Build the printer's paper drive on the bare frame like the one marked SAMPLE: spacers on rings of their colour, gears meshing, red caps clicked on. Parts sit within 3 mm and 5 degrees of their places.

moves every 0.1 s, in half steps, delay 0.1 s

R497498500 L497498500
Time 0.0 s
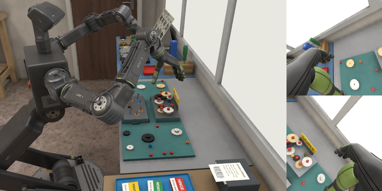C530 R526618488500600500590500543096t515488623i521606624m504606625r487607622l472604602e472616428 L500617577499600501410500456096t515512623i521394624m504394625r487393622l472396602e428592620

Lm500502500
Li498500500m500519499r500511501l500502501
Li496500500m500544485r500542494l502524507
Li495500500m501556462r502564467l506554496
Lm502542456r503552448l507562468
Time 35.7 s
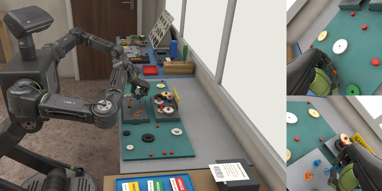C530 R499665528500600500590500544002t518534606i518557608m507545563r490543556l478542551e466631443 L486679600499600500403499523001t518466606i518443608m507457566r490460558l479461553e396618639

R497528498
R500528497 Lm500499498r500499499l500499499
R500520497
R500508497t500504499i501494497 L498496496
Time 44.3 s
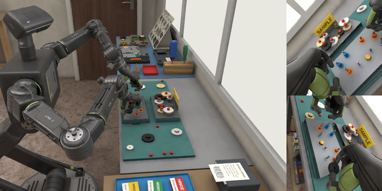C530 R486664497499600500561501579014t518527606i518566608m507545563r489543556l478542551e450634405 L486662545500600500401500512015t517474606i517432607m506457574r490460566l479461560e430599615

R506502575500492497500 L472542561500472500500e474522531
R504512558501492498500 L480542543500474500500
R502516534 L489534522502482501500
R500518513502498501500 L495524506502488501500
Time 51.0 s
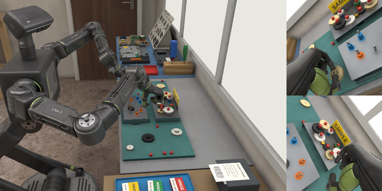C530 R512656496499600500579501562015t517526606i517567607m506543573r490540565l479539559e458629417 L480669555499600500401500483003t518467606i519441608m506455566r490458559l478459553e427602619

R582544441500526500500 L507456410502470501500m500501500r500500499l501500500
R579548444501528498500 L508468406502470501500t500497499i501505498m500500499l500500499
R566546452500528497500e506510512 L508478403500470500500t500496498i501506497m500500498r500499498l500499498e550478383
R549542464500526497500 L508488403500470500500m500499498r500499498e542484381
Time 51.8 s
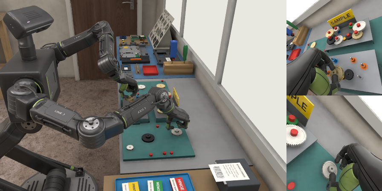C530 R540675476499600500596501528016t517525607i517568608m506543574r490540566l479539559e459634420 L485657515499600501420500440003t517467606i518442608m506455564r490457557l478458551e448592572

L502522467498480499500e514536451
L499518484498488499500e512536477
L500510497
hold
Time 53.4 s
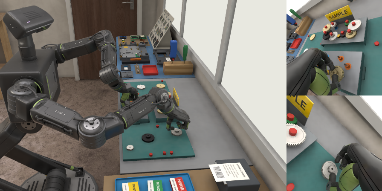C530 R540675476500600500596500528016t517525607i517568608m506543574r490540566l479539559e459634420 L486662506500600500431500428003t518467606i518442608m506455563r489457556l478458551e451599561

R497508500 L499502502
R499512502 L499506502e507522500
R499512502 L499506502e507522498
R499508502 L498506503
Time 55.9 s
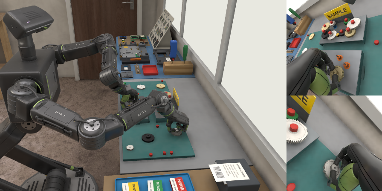C530 R540678476500600500596500528004t518532606i518559608m506544567r490540560l479540554e459636420 L486664506500600500431500428003t518467606i518442608m506455563r489457556l478458551e453604561

Rm500500497r500501498l500501498 L499518502e507532500
L498518503e507530498
L498512503
Rm500501499r499501499l500501499 L498506503t499496498i501505497
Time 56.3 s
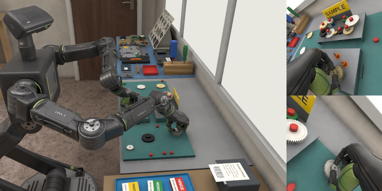C530 R540678476500600500596500528004t518532606i518560608m506544564r490541557l478541552e459636420 L486668506500600500431500428003t518467607i518442608m506455563r489457556l478458551e454609561

Lt500499499i501502499
Lt500501500i500499500
Rm500501500r500502499 L499498502t500504501i499497500
Lt500505501i499496500
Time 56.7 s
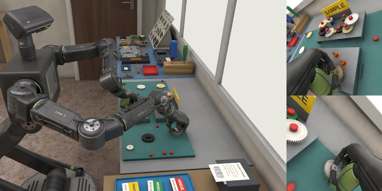C530 R540678476500600500596500528005t518533606i518560608m506545563r490542556l478542551e459636420 L486669506500600500431500428004t518467607i519441608m506455563r489457556l478458551e454610562

hold
Lt500501499i500497500m500501503r500501502l500501501
Lt500499499i500498500m500501506r500501504l500500503
Ll500501504
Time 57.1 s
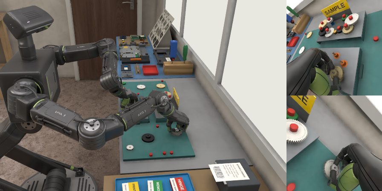C530 R540678476500600500596500528005t518533606i518560608m506545563r490543556l478542551e459636420 L486669506500600500431500428011t518472607i518437608m506455564r489458556l478458551e454610562

Lm500500506r500501506l501502506
L499496502m500500505
L498484503m500500505r500501505l501500502
L498470503r500500502l501500502
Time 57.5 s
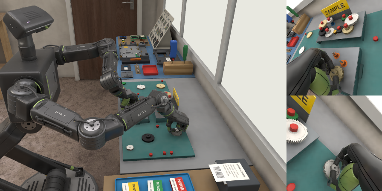C530 R540678476500600500596500528005t518533606i518560608m506545563r490543556l478542551e459636420 L486669506500600500431500428010t518471606i518436608m506456571r490459563l478461557e454610562

L499456514500506500500r500500502e494468515
L503448532502514501500t499506500i499494500e487448538
L508462566500524500500t497515504i497483504e484454575
R496496502 L512484594500532500500e480478610
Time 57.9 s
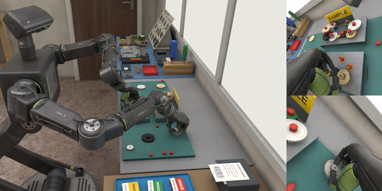C530 R540678476500600500596500528005t518533606i518560608m506545563r490543556l478542551e459636420 L487661509500600501427500431011t518472606i518435608m506456574r490460566l479461559e452603566

R495486504500498500500 L514498608500536500500t498511504e474498625
R491474508500496500500 L516504609500536500500e465510626
R472464524500492500500 L515508606500536500500e455514624
R450462543500490500500 L514510605500536500500e445518616
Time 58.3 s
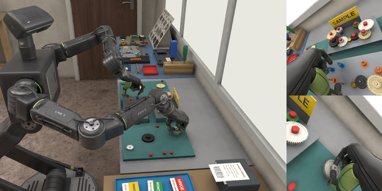C530 R540676476500600500596500529005t518533606i518560608m506545563r490543556l478542551e459635420 L490660531500600501413500452034t515487611i515419612m506456574r490460566l479461559e446601591

R435462556500488500500 L514512605500536500500e437522610
R426464565500488500500 L514514605500536500500e432528601
R423468570500488500500 L515516606500536500500e427532590
R422474571500488500500 L516518605500534500500e426534579
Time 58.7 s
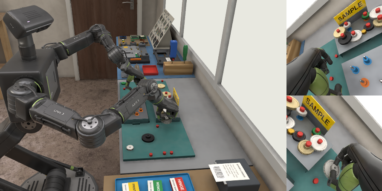C530 R529669486500600500593500536005t518533606i518560608m506545563r490543556l478542551e459632419 L493662550499600501404500474035t515488611i515419612m506456574r490460566l479461559e433605615

R423476570499488502500 L515522604498534499500e429534564
R423476570499488502500 L514526598500536500500e436532552
R422478571502488501500 L512528584501536498500e446524539
R421484568502488501500 L508528566501534498500
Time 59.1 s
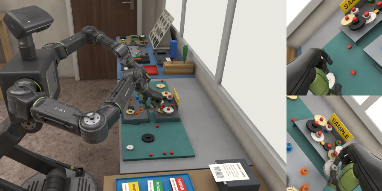C530 R510663503500600500589500545005t518533606i518560608m506545563r490543556l478542551e461631423 L496668576499600500400499503035t515488611i515419612m506456574r490460566l479461559e417613629

R422486567500488500500 L504524541500526500500
R422490567500488500500 L503518520500516500500
R433498560502488501500 L501510506
R445506546500488503500
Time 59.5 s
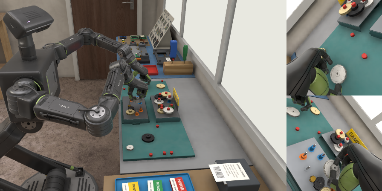C530 R494660518500600500585500553005t518533606i518560608m506545563r490543556l478542551e464630431 L498674586499600500403499523035t515488611i515419612m506456574r490460566l479461559e412616633

R464512528499490502500
R480512513500494500500
R492508504
hold
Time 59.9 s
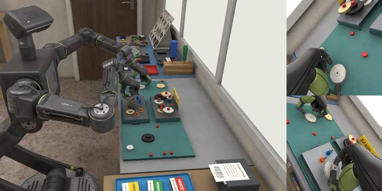C530 R485663526499600500581501559005t518533606i518560608m506545563r490543556l478542551e465631436 L498675586499600500403499523035t515488611i515419612m506456574r490460566l479461559e411616633

hold
hold
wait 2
R499498494 L498498493
hold
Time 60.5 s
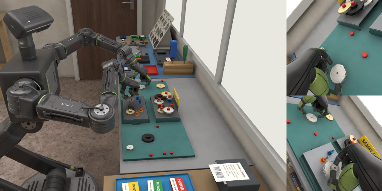C530 R485663526499600500581500559005t518533606i518560608m506545563r490543556l478542551e465631436 L498675586499600500403499523035t515488611i515419612m506456574r490460566l479461559e411616633

hold
hold
R500500497t499504498 L498500496
R500502497 L498504496
R500504497t499503498 L498510496
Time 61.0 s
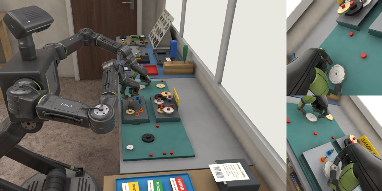C530 R485663525499600500581500559005t518533606i518560608m506545563r490543556l478542551e465632436 L498675585499600500403499523035t515488611i515419612m506456574r490460566l479461559e412616633

R497506498 L498512499
R497508498i501493497e500498497 L498510499
R498508499 L498506499t500499499i500501500
L500504497t500496499i500504499m500500499r500500499
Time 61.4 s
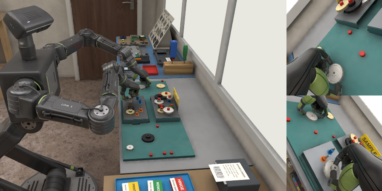C530 R485665525499600500581500559005t517533606i518560608m506545563r490543556l478542551e465632435 L498678585499600500403499523035t515488611i515419612m506456574r490460566l479461559e412617633

L500502497t501497496i501503496m500501500r501500500
L497502498t500498500i500502500
L497502498t500497500i500503500m500500497r500500498l500500498
L498502499t501496499i501504499m500500497r500500497
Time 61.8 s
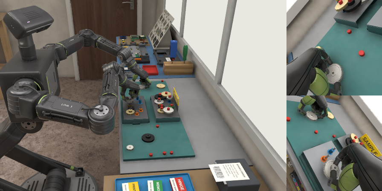C530 R485666525499600500581500559005t517533606i518560608m506545563r490543556l478542551e465632435 L498679585499600500403499523030t515485609i516422610m506457574r491460566l479461559e412618633

L498504499m500500497l501500497
Lm500500497r500500497
Lt500497499m500500497r500500497l501499498
Lt500495498i500504498m500500497l500500498
Lm500500497r500500497l500500498
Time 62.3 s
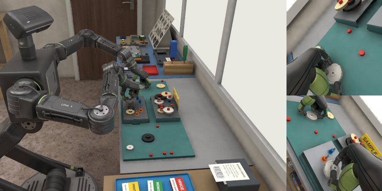C530 R485666525499600500581500559005t517533606i518560608m506545563r490543556l478542551e465632435 L498679585499600500403499523028t516483608i516424609m506457569r490460562l479460556e412618633

Lt501495498i501506498m500500497l500500498
hold
Lt501495499m500500497r499499498l500499498
R497502498
R498510496
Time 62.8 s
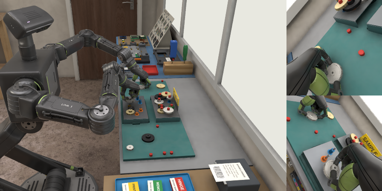C530 R485666525499600500581500559005t517533606i518560608m506545563r490543556l478542551e465632435 L498679585499600500403499523027t516482607i516424608m506457565r490460559l479460553e412618633

R498516496 Lt500495499m500499499r500499498l500499499
R498518499
R498514499
R500510497
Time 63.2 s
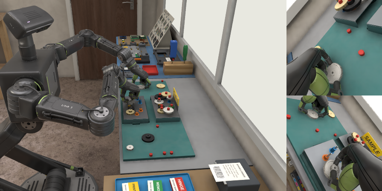C530 R485669525499600500581501559005t517533606i518560608m506545563r490543556l478542551e464634435 L498679585499600500403499523027t516482607i516424608m506456563r490458556l478458551e412618633

Rt500501499i501497498 Lm500499500r500499499
Rt499500500i500499500
Rt500498500i500502500
Rt500495501i499504500
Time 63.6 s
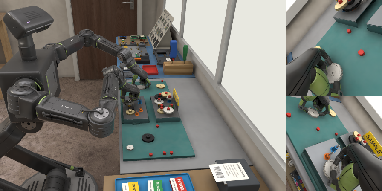C530 R485670525499600500581500559005t518533606i518560608m506545563r490543556l478542551e464635435 L498679585499600500403499523027t516482607i516424608m506455563r490458556l478458551e412618633

Rt500495500i500505500
hold
Rt500500499i500503499m500499505r500498504l500498503
Rm500498507l500499503
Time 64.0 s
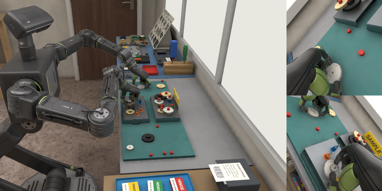C530 R485670525499600500581500559013t517527607i518565609m506545563r490543556l478542551e464635435 L498679585499600500403499523028t516482607i516424608m506455563r490457556l478458551e412618633

Rt500501500m500498507r500498507l501498506
Rm500500506l501500503
R497492498500498500500i500499500m500500505l500500503 L498490496500498500500
R497482498500496500500r500500502l500500502 L498478496500494500500
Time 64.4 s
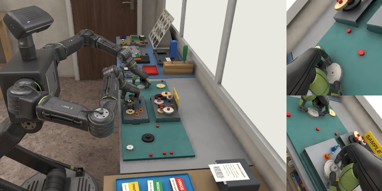C530 R485670525499600500581500559012t517528606i518566608m506543571r490541562l478540556e464635435 L498679585499600500403499523028t516482607i516424608m506455563r490457556l478458551e412618633

R502468487500492500500t499496500i499504500r500500502 L497466480500490500500
R511456466500486500500i499504500r500500502 L496456455500484500500
R519460442500482500500l500500501 L496452429501480498500
R526474422502482501500t500499500r500499501 L496454409501478498500e552464461
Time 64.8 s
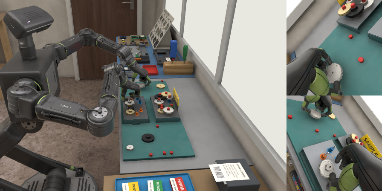C530 R487665522499600500577501564016t517525606i517569608m506543574r490541565l478540558e464632431 L497674581499600500401499515028t516482607i516424608m506455563r490457556l478458551e414616632

R530488413502482501500 L494460401502478501500
R533498410500482500500l501499501 L494466398502480501500
R533506410500482500500 L492470397500480500500
R532512411500482500500e460502437 L492472397500478500500
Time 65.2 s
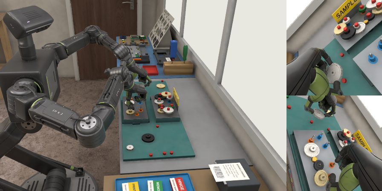C530 R493662504499600500568501574017t517524606i517570608m506543574r490540566l478540559e457632416 L497665561499600501400499499028t516482607i516424608m506455563r490457556l478458551e427609622

R532516411500482500500 L492476397500478500500
R530518413501482498500 L491480396500480500500e558472406
R530522413500482500500 L492484397500480500500e553474400
R531526416500482500500 L492488397500480500500e548482393
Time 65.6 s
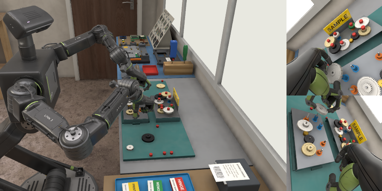C530 R501665485499600500557500582017t517524606i517570608m506543574r490540566l479539559e448633403 L496660538499600501401500483028t516482607i516424608m506455563r490457556l478458551e440603604

R528526426500482500500 L492492397500478500500e541490388
R522528437498482499500 L492498397500478500500e534496385
R515524456498484499500 L492506407500480500500e526504392
R508518476500490500500 L492518424500480500500e517512408
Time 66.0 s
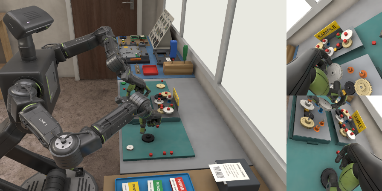C530 R507672468499600500546500589017t517524606i517570608m506543574r490540566l479539559e443636398 L495659515499600501405500468028t516482607i516424608m506455563r490457556l478458551e449600580

R502512491500494500500 L494522451498482499500
L498522476498488499500
L498514493
L497506500
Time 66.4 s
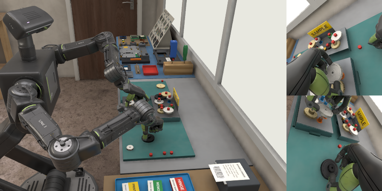C530 R508675465499600500541500591017t517524606i517570608m506543574r490540566l479539559e443637398 L495663503499600501410500456028t516482607i516424608m506455563r490457556l478458551e452603565

hold
R499498502
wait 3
R496496505 L499498504500498500500
L498498506
